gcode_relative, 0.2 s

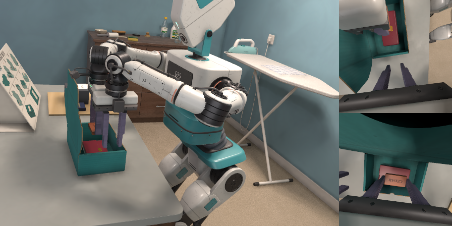R 495 59 120, 0 -1 -100, -7 -100 1, 74. L 490 223 137, 0 0 -100, -100 7 0, 36. Base. Camera 816 1096 625, -48 -80 -37, -88 46 14

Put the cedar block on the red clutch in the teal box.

T1 G91 G1 X-2.3 Y33.0 Z-26.9 A0.0 B0.0 C0.0 S68.0
